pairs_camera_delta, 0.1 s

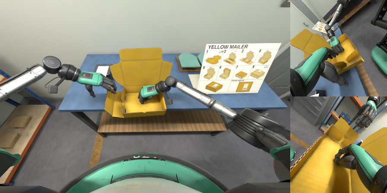R -9 32 651, -23 52 82, -97 -10 -21, 0, tips 16 57 121, 26 49 121, 4 46 121, -12 51 121, -27 53 110. L -211 -16 532, 17 55 82, -98 19 7, 96, tips 15 10 124, 21 -103 125, 4 -103 125, -12 -103 121, -28 -102 104. Base. Head -1 52. Camera 564, 0 -58 -82

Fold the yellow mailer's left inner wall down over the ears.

R: position x=+4 y=+10 z=+10 rotation rx=-0.2 ry=+0.6 rz=-0.7 thumb thumb_x=-7 thumb_y=-12 thumb_z=+3 index index_x=+2 index_y=+4 index_z=+3 middle middle_x=+0 middle_y=+6 middle_z=+3 little little_x=+0 little_y=+0 little_z=+0 | L: position x=+2 y=+23 z=+36 rotation rx=+0.1 ry=+2.1 rz=-1.5 thumb thumb_x=+0 thumb_y=-1 thumb_z=+0 index index_x=+0 index_y=+1 index_z=+0 middle middle_x=+0 middle_y=+1 middle_z=+0 ring ring_x=+0 ring_y=+0 ring_z=+0 little little_x=+0 little_y=+0 little_z=+0 | base forward=+0 left=+0 turn_left=+0.0
